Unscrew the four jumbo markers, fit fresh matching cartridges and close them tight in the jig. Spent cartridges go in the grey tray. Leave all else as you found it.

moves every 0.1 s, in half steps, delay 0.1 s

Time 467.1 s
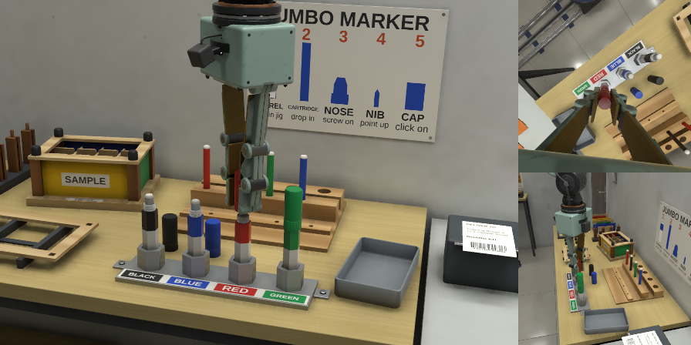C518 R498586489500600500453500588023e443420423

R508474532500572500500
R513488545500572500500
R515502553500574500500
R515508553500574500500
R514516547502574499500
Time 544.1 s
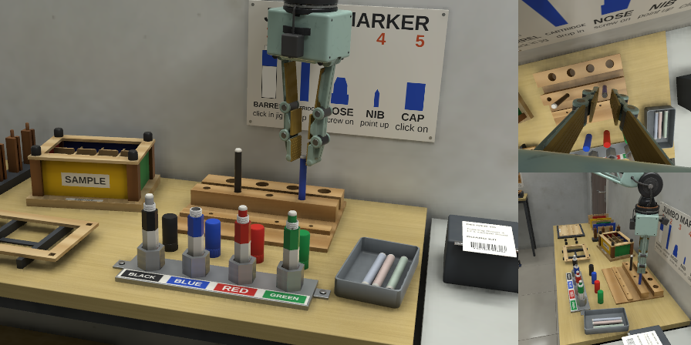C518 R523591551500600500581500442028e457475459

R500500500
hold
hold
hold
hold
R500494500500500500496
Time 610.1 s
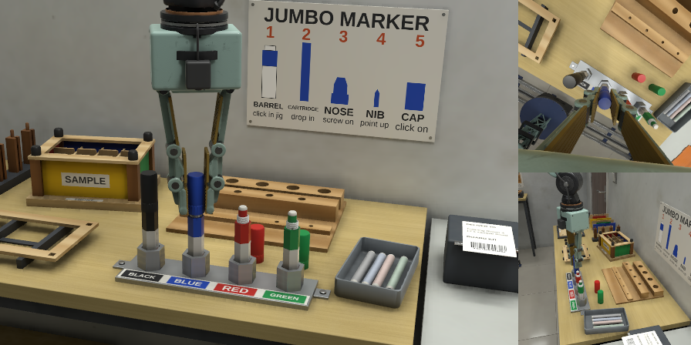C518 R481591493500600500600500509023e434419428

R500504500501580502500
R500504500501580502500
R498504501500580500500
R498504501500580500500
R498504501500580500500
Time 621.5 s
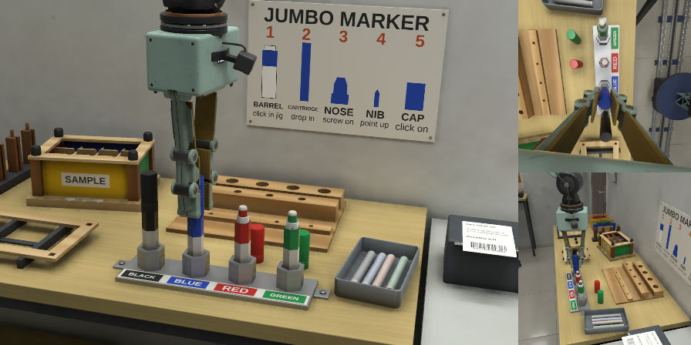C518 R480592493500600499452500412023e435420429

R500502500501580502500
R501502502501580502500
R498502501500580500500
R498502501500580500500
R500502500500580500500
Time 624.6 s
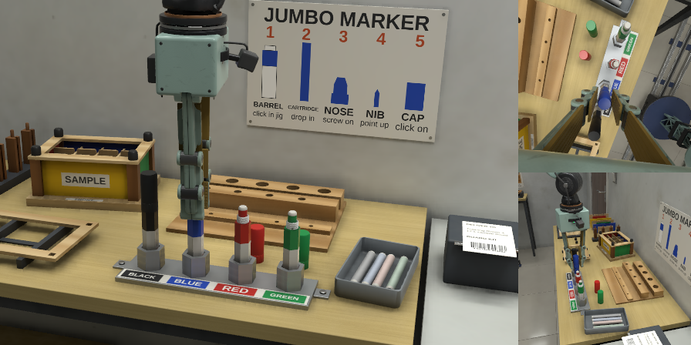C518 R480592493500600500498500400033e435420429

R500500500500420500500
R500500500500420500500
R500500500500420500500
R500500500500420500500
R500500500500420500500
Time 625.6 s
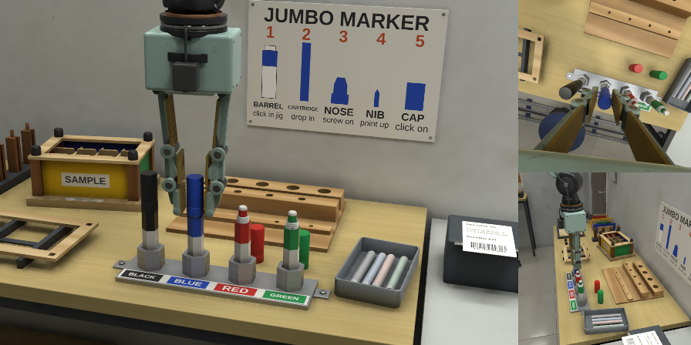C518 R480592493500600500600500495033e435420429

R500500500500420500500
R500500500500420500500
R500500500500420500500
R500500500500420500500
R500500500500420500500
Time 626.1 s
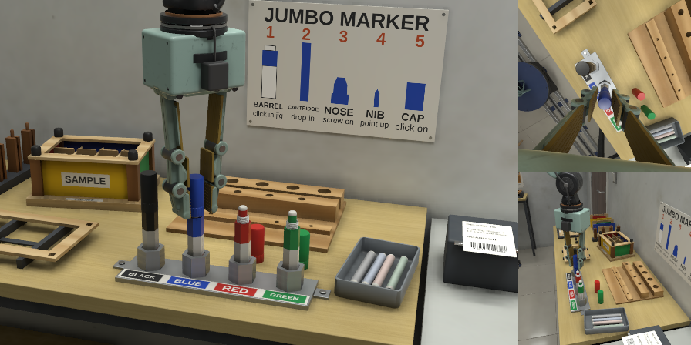C518 R480592493500600500575500566033e435420429

R500500500500420500500
R500500500500418500500
R500500500500420500500
R500498500500420500500
R500500500500420500500
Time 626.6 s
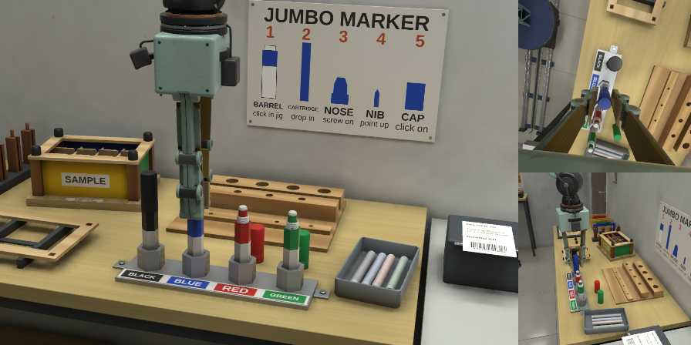C518 R480592493500600500508500600033e435420429

R500500500500420500500
R500500500500420500500
R500500500500428500500
R500500500500456500500
hold
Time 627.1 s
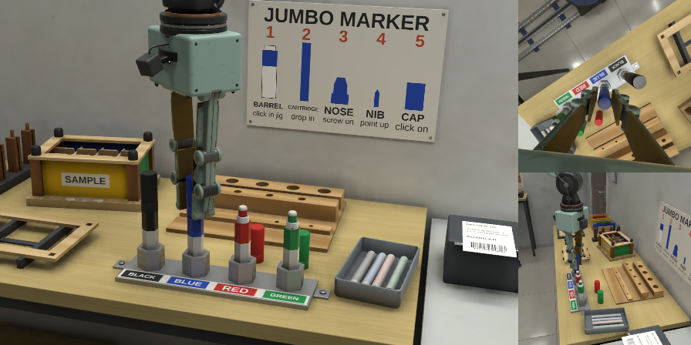C518 R480592493500600500438500578033e435419429

hold
hold
R500500500500500500467
hold
hold
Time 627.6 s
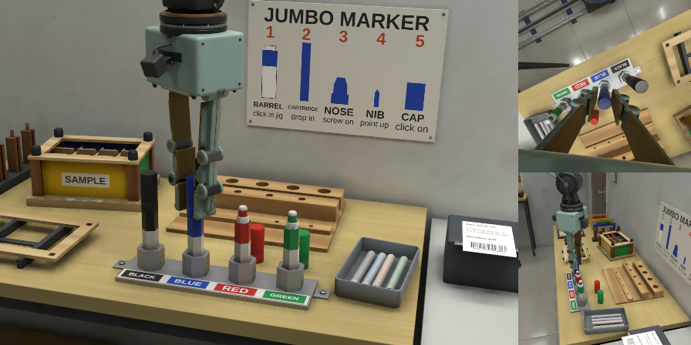C518 R480592493500600500433500574028e434419429

hold
hold
hold
R500500500500508500500
R500500500500538500500
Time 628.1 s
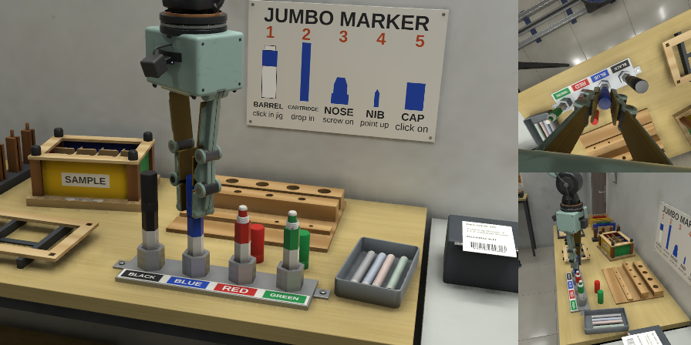C518 R480592493500600500433500575023e434419429

R500500500500568500500
R500500500500580500500
R500500500500580500500
R500502500500580500500
R500502500500580500500
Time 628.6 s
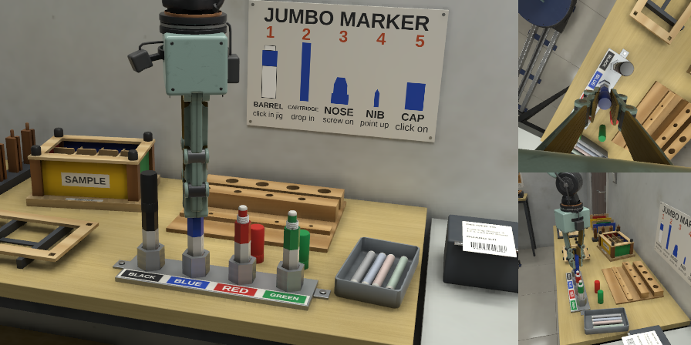C518 R480592493500600500493500600023e434419429

R500502500500580500500
R500502500501580502500
R500502500501580502500
R500502500500580500500
R500502500500582500500
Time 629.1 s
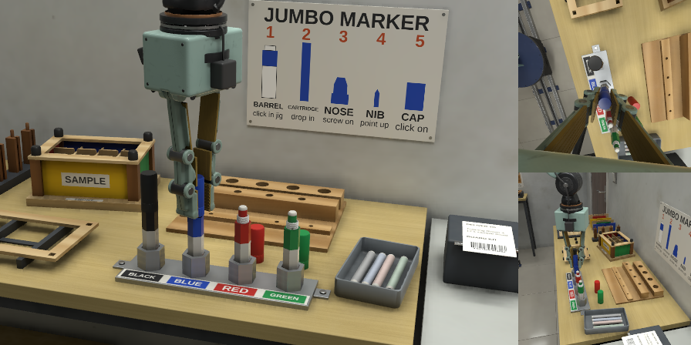C518 R481592493500600500564500577023e435419429

R500502500501582502500
R500502500501580502500
R498502501501580502500
R498502501500580500500
R498502501500580500500
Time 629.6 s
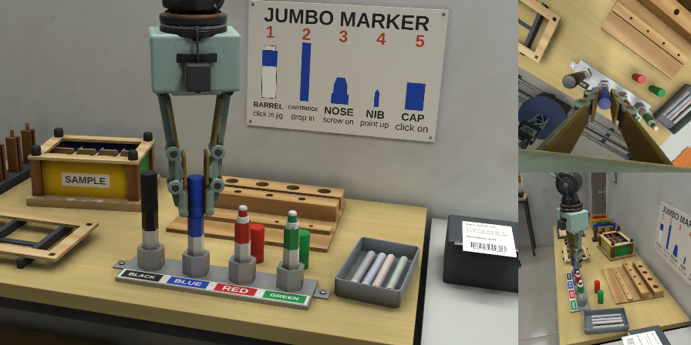C518 R481592493501600500599499510023e435419429

R500502500501580502500
R500502500501582502500
R500502500501582502500
R498502501501580502500
R498502501501580502500
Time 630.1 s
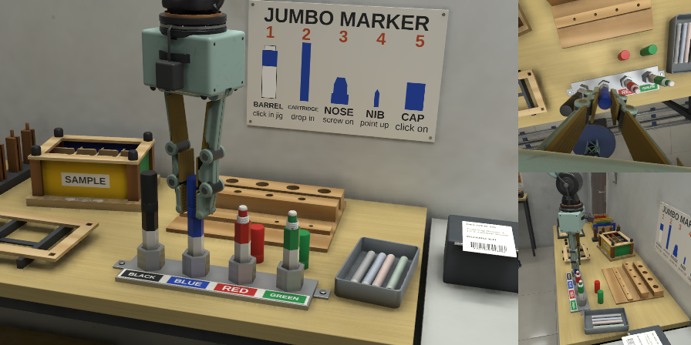C518 R481592493501600500578499438023e434420429

R498502501501580502500
R498502501501580502500
R500502500501580502500
R500502500501582502500
R498502501503582501500
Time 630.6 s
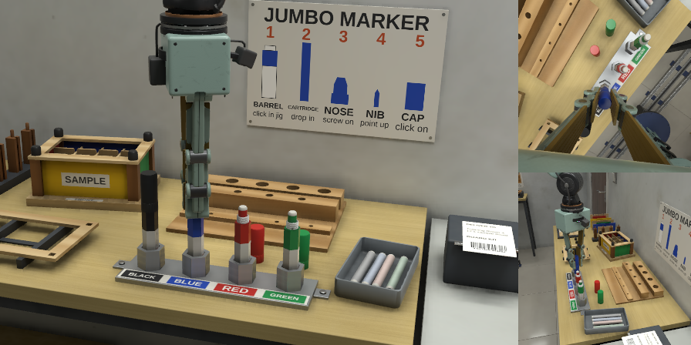C518 R481592493500600499513499401023e435420429

R498502501502580499500
R498502501500580500500
R501502502501580502500
R501502502503580501500
R500502500502580499500
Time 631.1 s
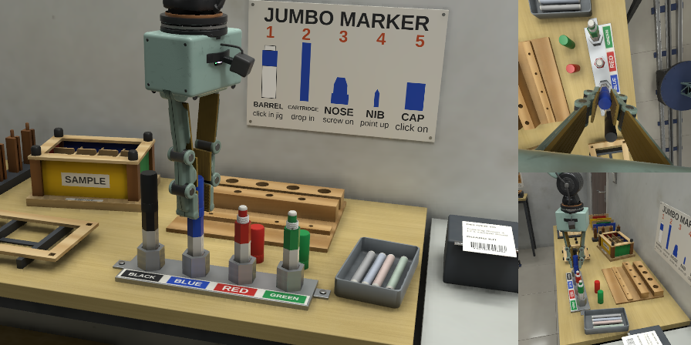C518 R480592493500600499440500420023e435420429

R498502501500580500500
R501502502500582500500
R500502500502580499500
R500502500502580499500
R500502500500580500500
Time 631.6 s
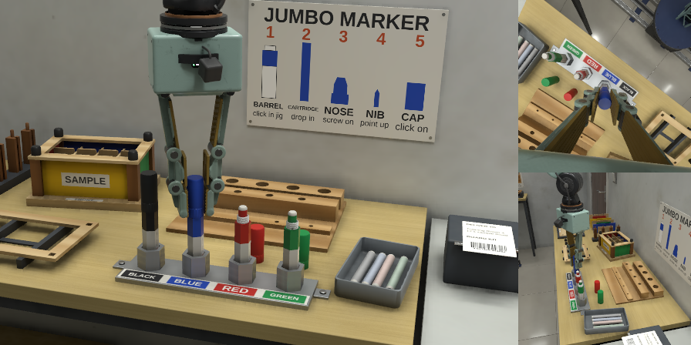C518 R480592493500600500401500485023e435420429

R501502502500580500500
R500502500500568500500
R500502500500536500500
hold
hold
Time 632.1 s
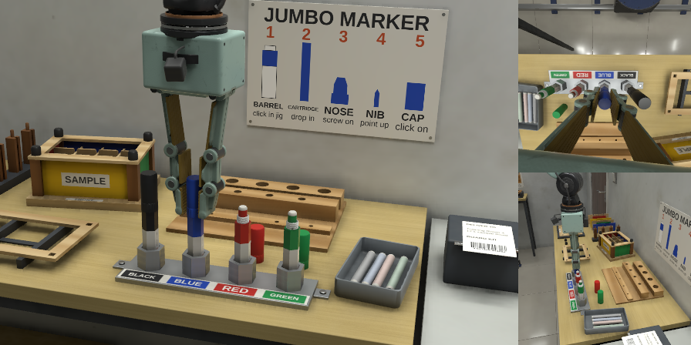C518 R480592493500600500408500539023e435420429

R500502500500500500510
R500502500500500500509
hold
hold
R500500500500496500500
R500500500500472500500
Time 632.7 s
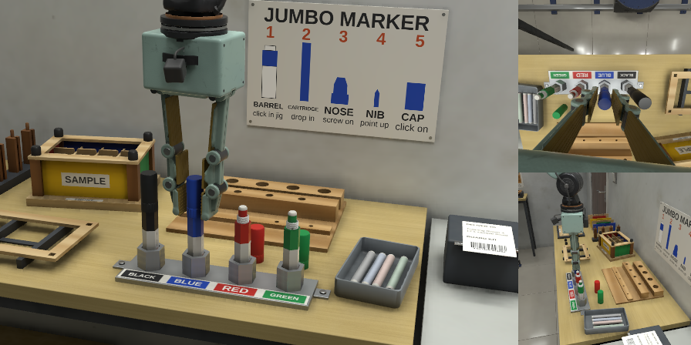C518 R480592493500600500408500539033e435420429

R500500500500442500500
R500500500500426500500
R500500500500424500500
R500500500500424500500
R500500500500424500500
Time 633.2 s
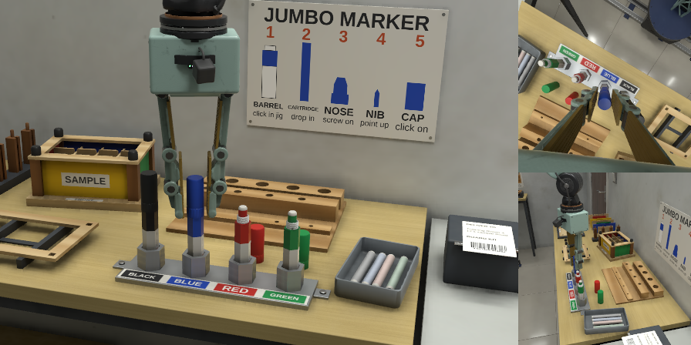C518 R480592493500600500402500482033e435420429

R500498500500424500500
R500500500500424500500
R500500500500424500500
R500500500500424500500
R500500500500424500500
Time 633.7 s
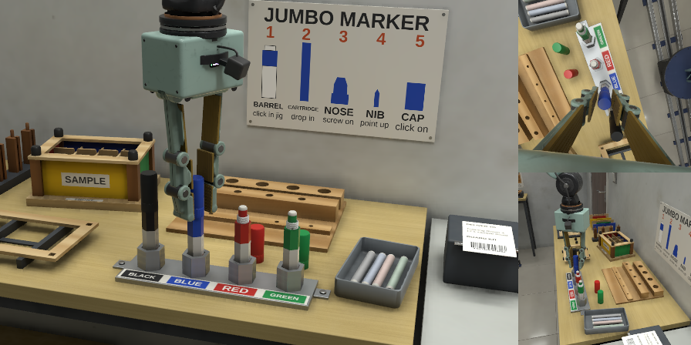C518 R480592493501600500439500421033e435420429

R500500500500424500500
R500500500498424501500
R500498500498424501500
R500500500500424500500
R500500500500424500500
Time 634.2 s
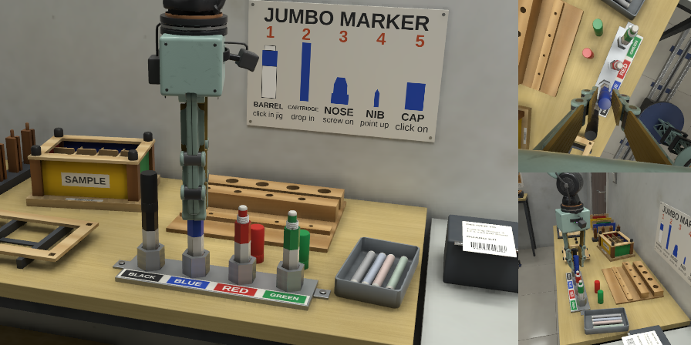C518 R480592493500600500508500400033e435420429

R500500500500424500500
R500500500500426500500
R500500500500450500500
hold
hold
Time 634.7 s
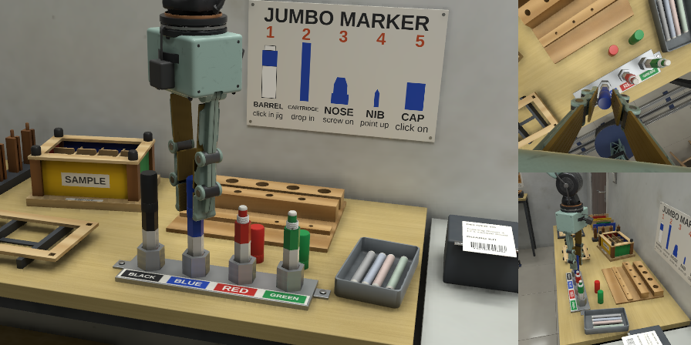C518 R480592493500600500562500421033e435420429

hold
R500500500500500500467
hold
hold
hold
hold
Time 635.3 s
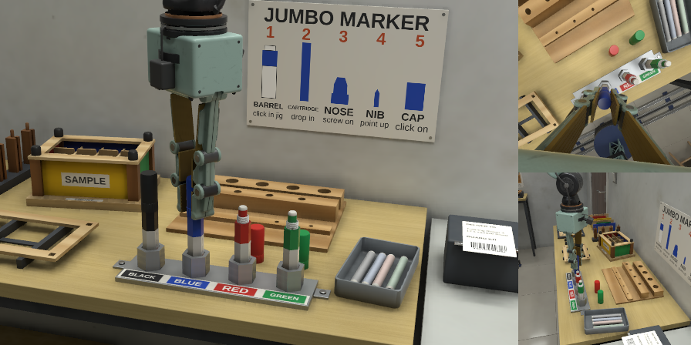C518 R480592493500600500562500421024e435420429

hold
R500500500500512500500
R500500500500542500500
R500500500500566500500
R500502500500574500500
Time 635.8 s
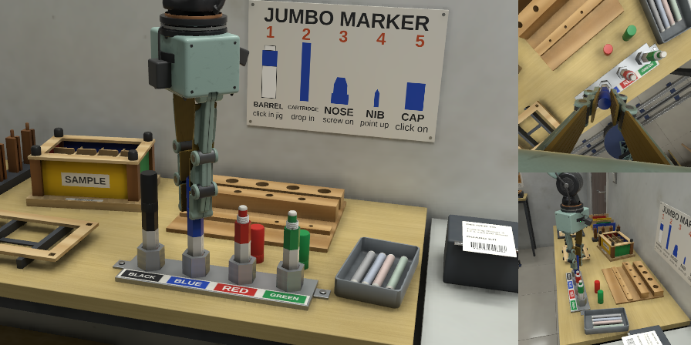C518 R480592493500600500544500410023e435420429

R500502500500574500500
R500502500501574502500
R500502500501574502500
R500504500500574500500
R500504500500574500500
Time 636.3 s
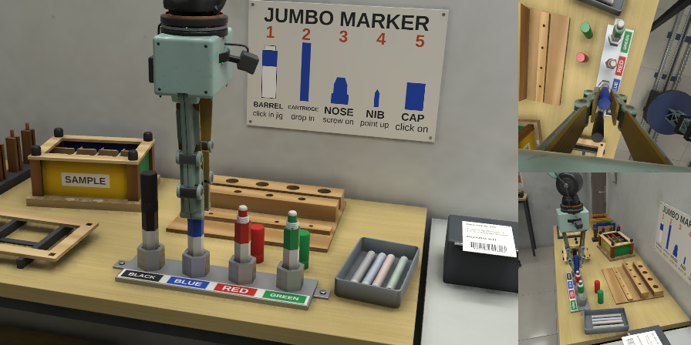C518 R481592493500600500474500403023e435420429

R500504500500574500500
R500504500501572502500
R498504501500564500500
R498506501500556500500
R500506500500554500500
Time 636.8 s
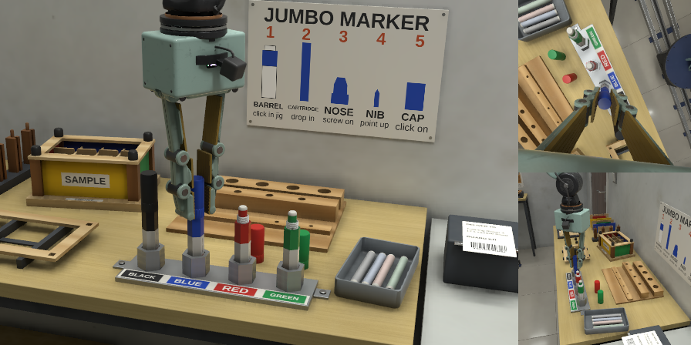C518 R480592493501600500421500438024e435420429

R500506500501554502500
R500506500501552502500
R500506500500544500500
R500504500500528500500
hold
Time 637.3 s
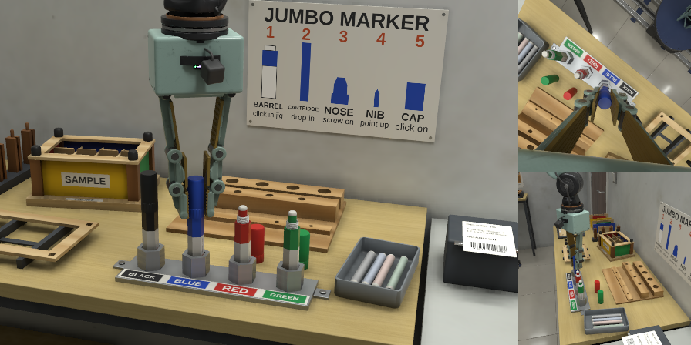C518 R480593493500600500403500477024e435420429

R499504498
hold
R500500500500500500500
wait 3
R500500500500500500516
hold
hold
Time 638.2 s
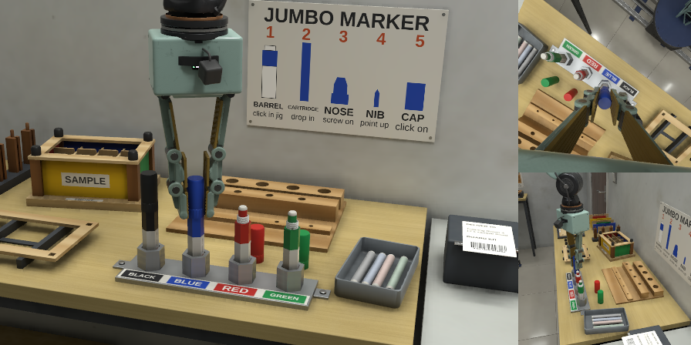C518 R480593493500600500402500479023e435420429

hold
hold
hold
R500496500500496500500
R500478500500478500500
R499454498500456500500
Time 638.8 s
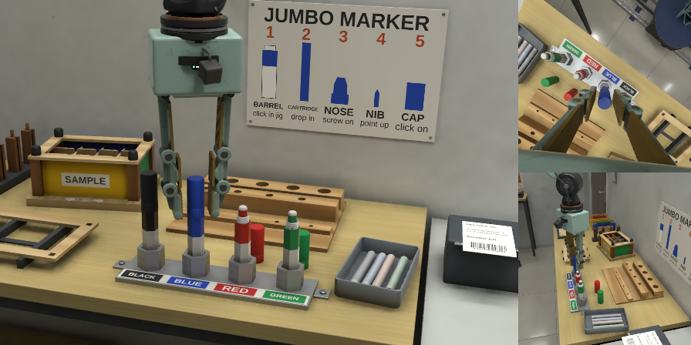C518 R480592493500600500403500478040e435420429

R499434498500436500500
R503428501500426500500
R507436505498428501500
R517450511498432501500
R536472524498430501500
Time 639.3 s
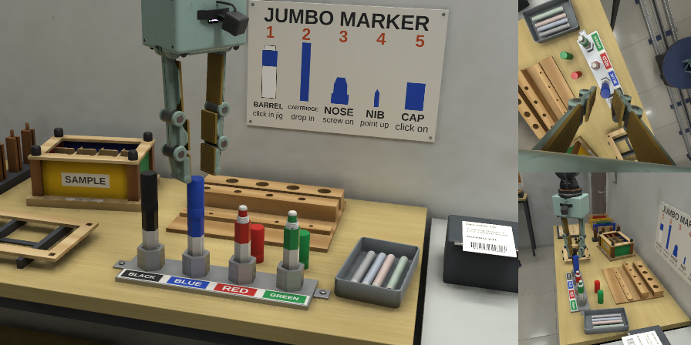C518 R481576493500600501431501428040e430412422

R554490532498428501500
R562502539500428500500
R563506541500426500500
R558514537502424499500
R551528532501422497500
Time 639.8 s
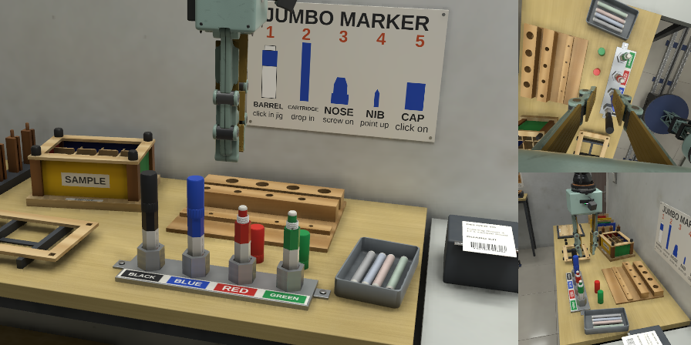C518 R494572502499600499492499400040e437419426

R536542521503422496500
R523554517504422498500
R514568509504422498500
R504578503502422499500
R500574500501428497500
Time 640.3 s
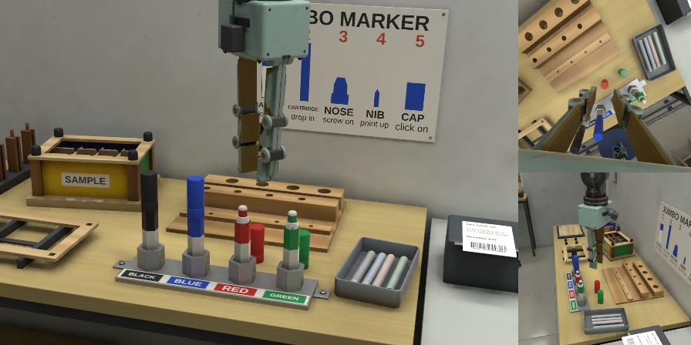C518 R503584508499600499562500422040e445430433

R500566500503436496500
R498546501504452498500
R500530500502470499500
R500514500
R500504500500498500500
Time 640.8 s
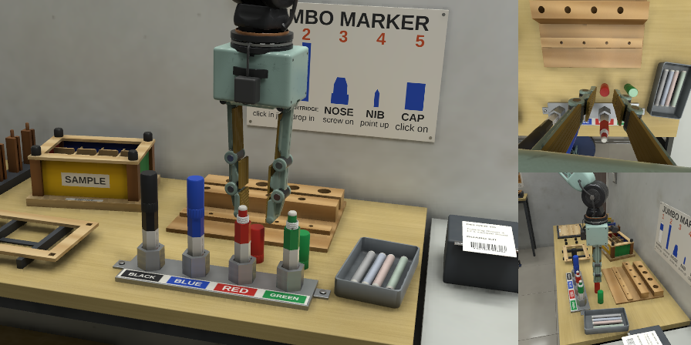C518 R503600508500600500593500464040e449437438

hold
hold
R500524500
R500550500
R500570500
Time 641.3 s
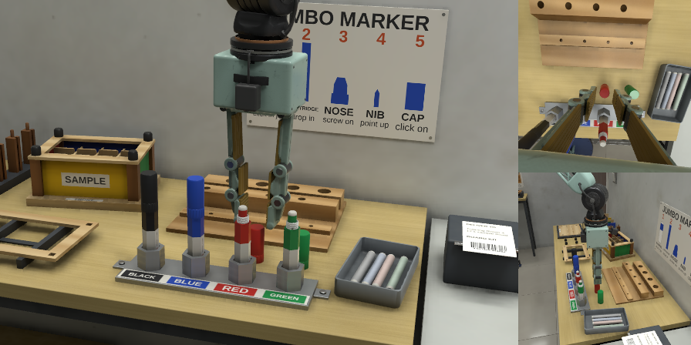C518 R503604508500600500594500465040e449439439

R500566500
R500550500
R500532500
R499512498
hold
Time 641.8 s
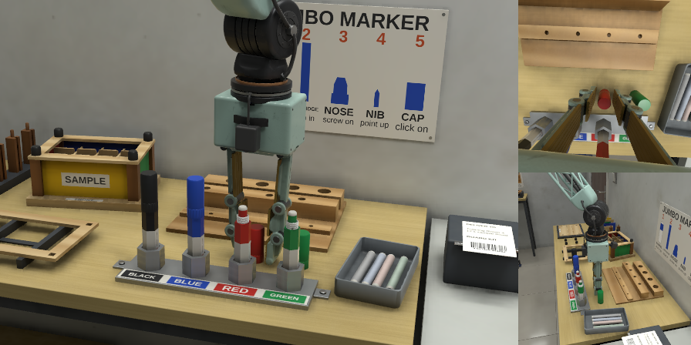C518 R503617508500600500594500465040e453448444

hold
hold
R500500500500500500460
hold
hold
hold
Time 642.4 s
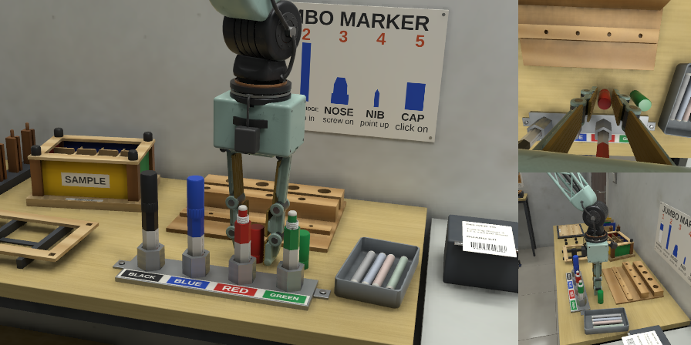C518 R503617508500600500594500465028e453448444

hold
hold
R500498500500496500500
R500484500500476500500
R500466500500456500500
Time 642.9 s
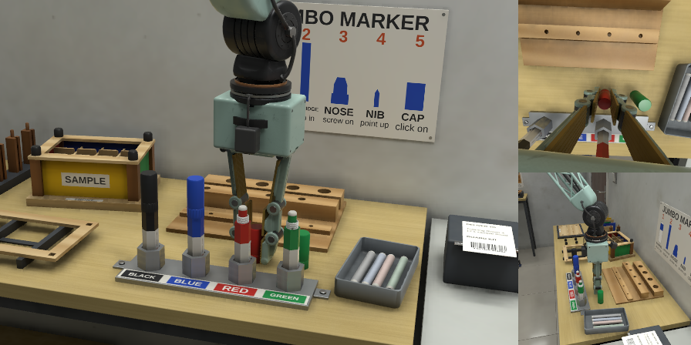C518 R503617508500600500594500466023e453447443

R500448500500438500500
R500442500500426500500
R498438501500422500500
R500440500498422501500
R500438500498422501500
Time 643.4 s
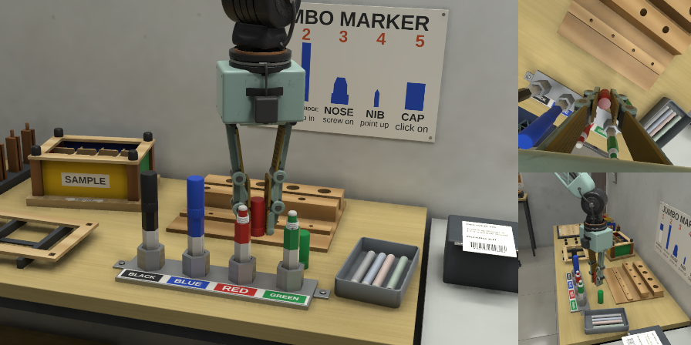C518 R503604508501600501597499524023e449439439

R500442500498422501500
R498442496498420501500
R499448494500420500500
R497454486500422500500
R495464478498422501500
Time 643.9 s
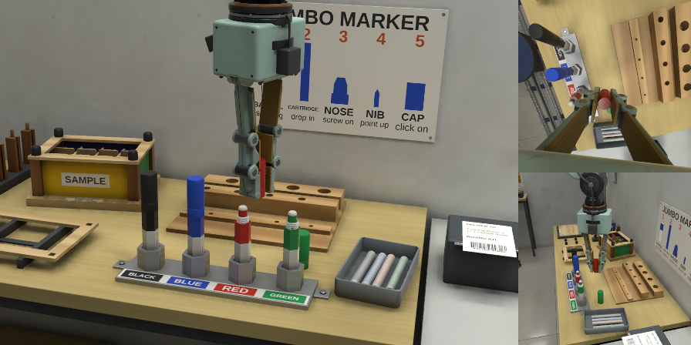C518 R503588507500600500553500584023e445431434

R492474468498420501500
R490482460498422501500
R488488452498422501500
R486494449498424501500
R487502450498432501500
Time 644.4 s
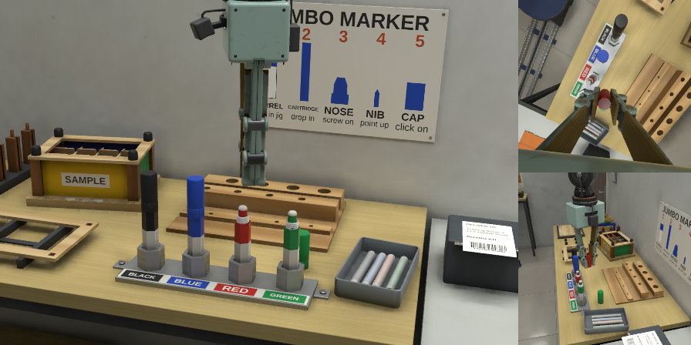C518 R500581498501600501481500598023e442422426

R490506460498446501500
R493516474498464501500
R496520488498480501500
R498514496498490501500
R500504500
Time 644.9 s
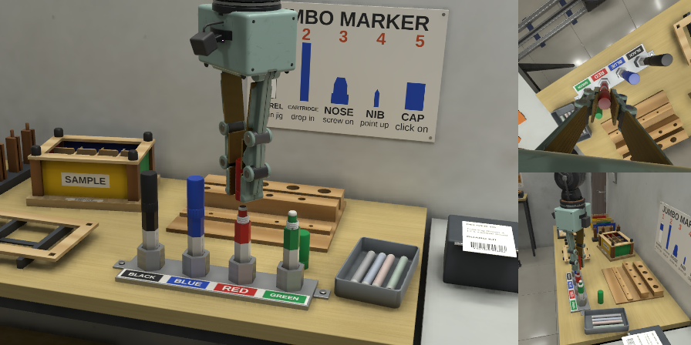C518 R498584489500600501441500581023e442419422

hold
hold
R499508498
R498514496
R499520498
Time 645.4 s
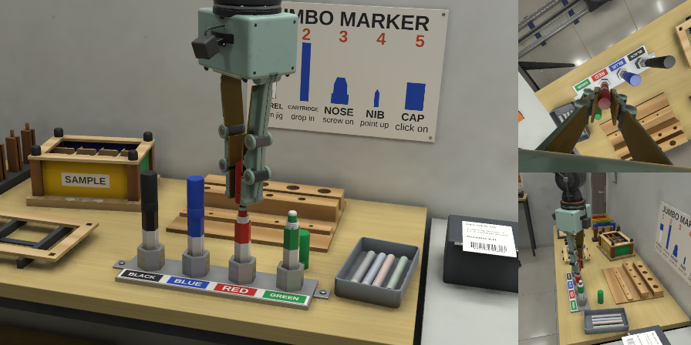C518 R498585488500600500439500580023e442420423

R500520500
R500520500
R500514500500502500500
R500510500500512500500
R500510500500526500500
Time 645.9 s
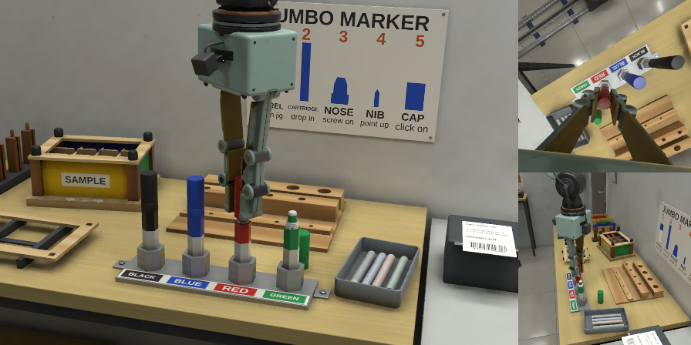C518 R498590488500600500440500580023e444422425

R500506500500548500500
R497506499500568500500
R497506499500578500500
R499506498500580500500
R500506500500580500500
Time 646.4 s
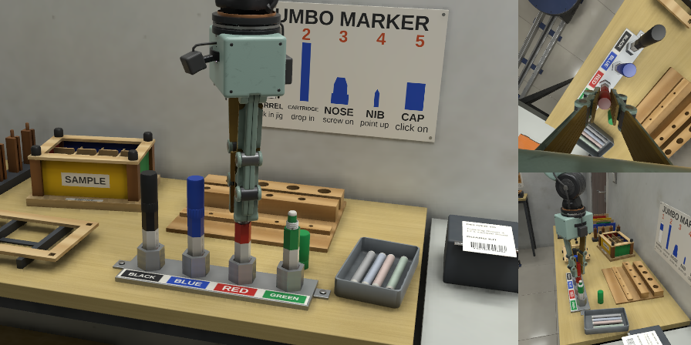C518 R498591488500600500485500599023e444422425

R500506500500580500500
R500506500500580500500
R500506500500580500500
R500506500500580500500
R500506500500580500500
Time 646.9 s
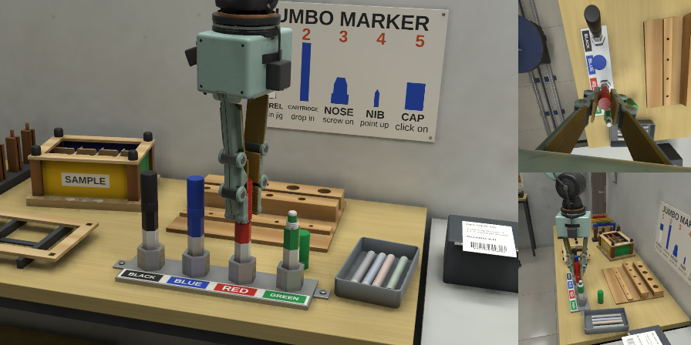C518 R498591488500600500557500582023e444422425

R500506500500580500500
R500506500500580500500
R500506500500580500500
R500506500500580500500
R500506500500582500500
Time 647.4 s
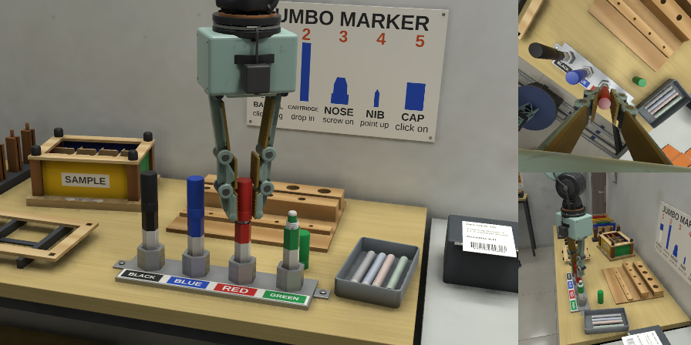C518 R498591488500600500598500520023e444422425

R500506500500580500500
R500506500500580500500
R501506502500580500500
R501506502500580500500
R500506500500580500500
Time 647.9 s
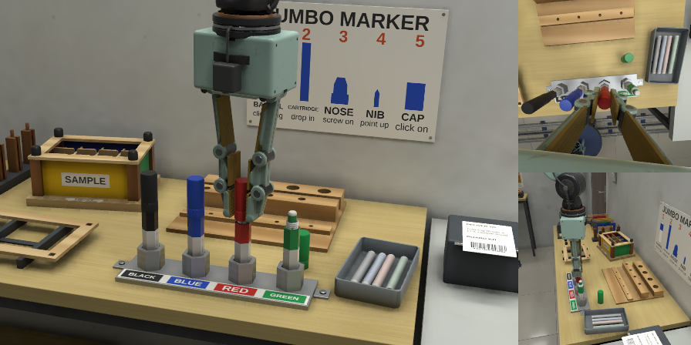C518 R498591488500600500585500447023e444423425

R500506500500580500500
R500506500500580500500
R500506500500580500500
R500506500500580500500
R500506500500580500500
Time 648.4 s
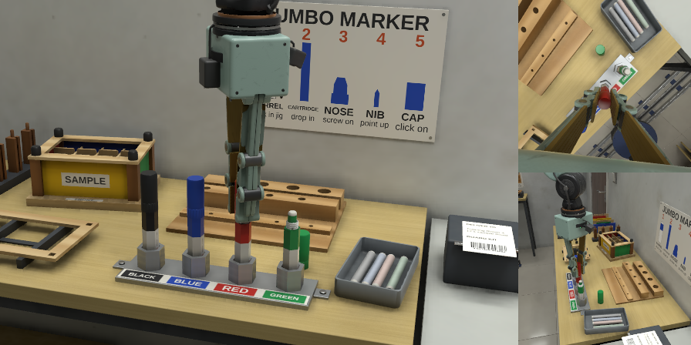C518 R498591488500600500525500403023e444423425

R500506500500580500500
R500506500500580500500
R500506500500580500500
R500506500500580500500
R500506500500580500500
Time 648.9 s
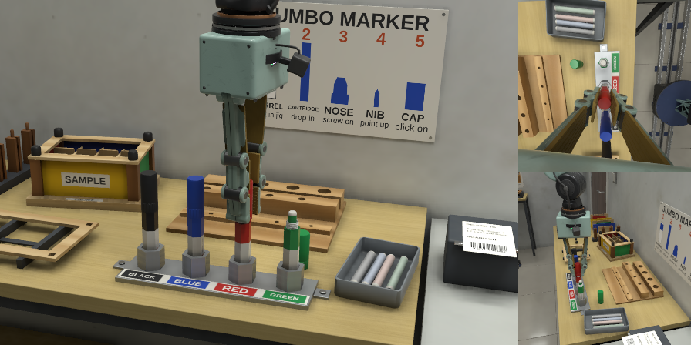C518 R498591488500600500452500412023e444423425

R500506500500580500500
R500506500500580500500
R500506500500580500500
R500506500500580500500
R500506500500580500500
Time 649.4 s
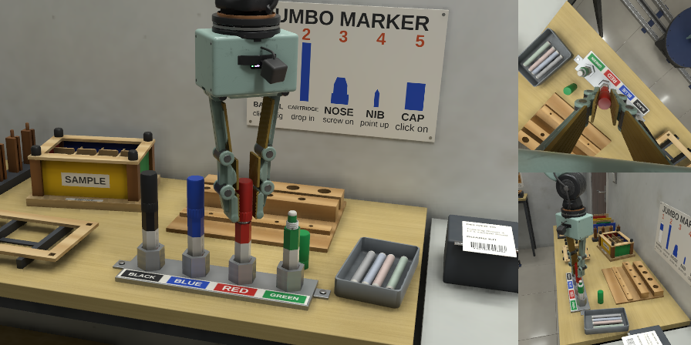C518 R498591488500600500405500470023e444423425

R500506500500580500500
R500506500500580500500
R500506500500570500500
R498506501502540499500
hold
